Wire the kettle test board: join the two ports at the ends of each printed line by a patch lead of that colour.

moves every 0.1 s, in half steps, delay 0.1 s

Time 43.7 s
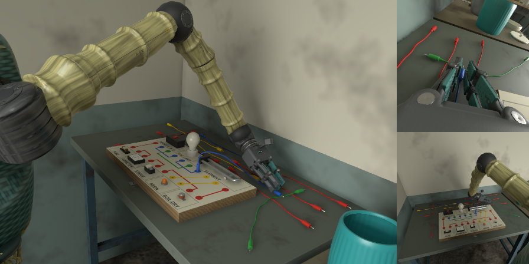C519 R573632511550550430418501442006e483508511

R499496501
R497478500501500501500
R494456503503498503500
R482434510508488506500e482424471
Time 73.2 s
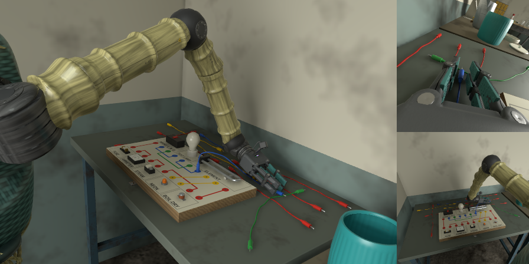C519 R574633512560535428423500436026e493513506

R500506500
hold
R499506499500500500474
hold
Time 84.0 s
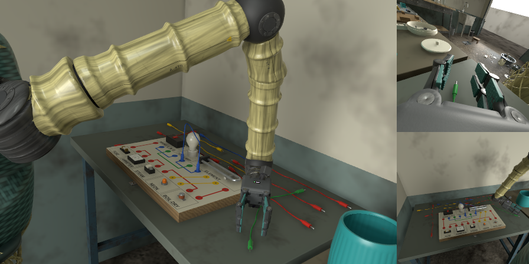C519 R542623437481530407402500520050e531499440

hold
hold
hold
hold
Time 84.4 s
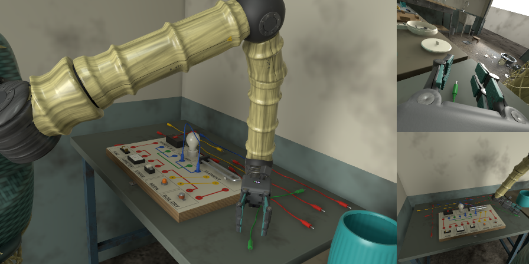C519 R542623437481531407402500520050e531499439

R502512509500498500487
R503526516500498500475
R506538519500498500500
R505542517
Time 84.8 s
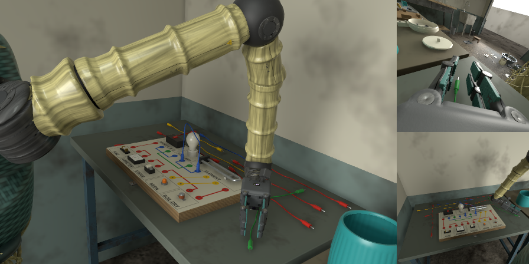C519 R543627439482531407402500519025e532502442

R502538511e508534517
R498528504e508526506
R497514500
R499506499501498499500
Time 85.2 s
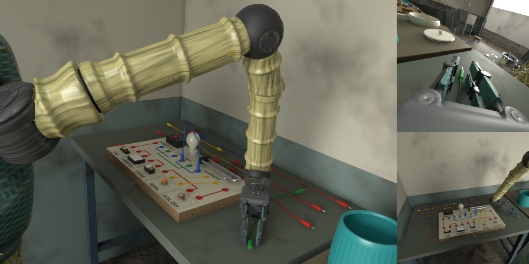C519 R543634441482530406402500519025e533508446

hold
hold
hold
R500504500
R500504500501500499490
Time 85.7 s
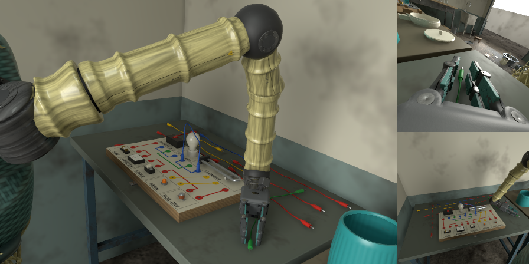C519 R543634441483530406402500518025e533509447

R500502500501500499490
R500502500503500500490
R501502499501500499485
hold
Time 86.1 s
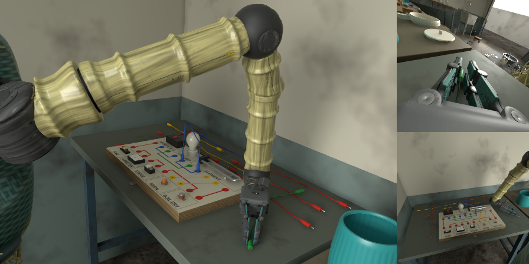C519 R543634441483530406402500518012e533509447

hold
R500498500
R497480503503500500500
R492458509
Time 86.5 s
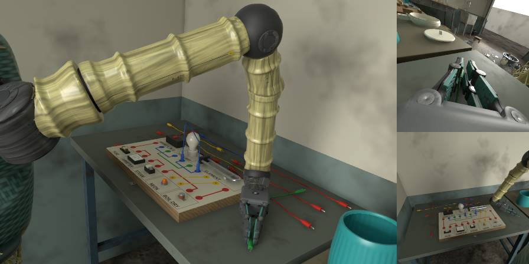C519 R543633441483530406402500518010e533508447

R474442531506498497500e482452489
R455442554509498498500e476448497
R442450573511496498500e472452511
R435458583513496499500e471460521
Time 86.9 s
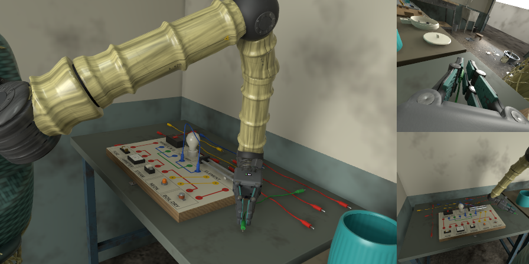C519 R537622450485536408401501516010e529499445

R431462588514498498500e470462524
R430464590516498499500e470464524
R431464588516498499500e469466525
R430464587516498499500e467468527
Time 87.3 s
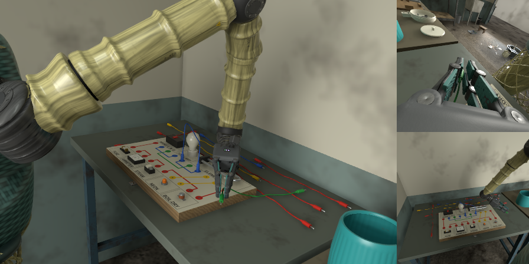C519 R523614468489546412401500513010e523490450

R430462590517498498500e466468525
R430462590516496499500e466472528
R430464590516496499500e466474531
R430464590516496499500e464474532
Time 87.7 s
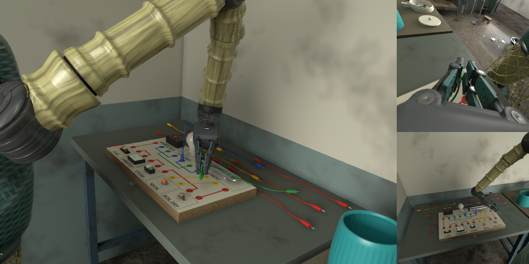C519 R508606487492556417400500510010e515483456

R430462590516498499500e461476532
R431462588516498499500e461478532
R431464588516498499500e461480532
R430464590516496499500e461480535
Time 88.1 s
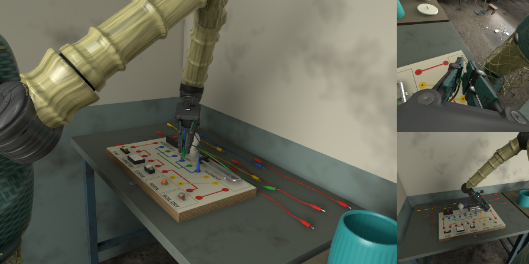C519 R493598506495565424400500507010e507478463

R431464588516496499500e460482533
R430464590516496499500e458484535
R431464588516498499500e457486533
R431462591517498501500e456486534
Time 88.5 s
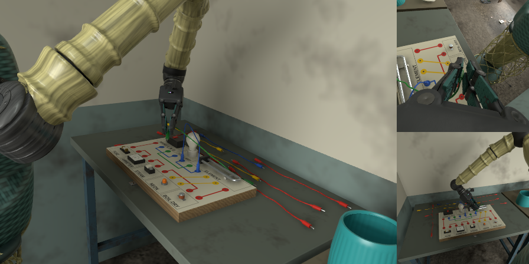C519 R479590525498573432400501504010e498474471

R431464591517496501500e456488534
R430464590517496501500e454490536
R431464588517496501500e454492536
R431462588516496499500e454494536
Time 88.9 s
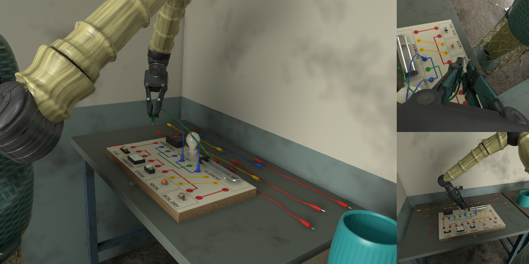C519 R464582545500581441400500501010e488471479

R431464588516496499500e453498537
R435466583514496501500e456500534
R459478553510498502500
hold
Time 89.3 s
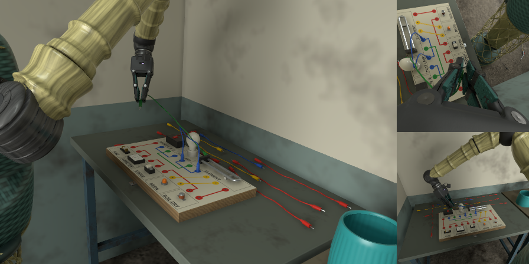C519 R450575562502586449400501498010e478471487

hold
hold
hold
hold
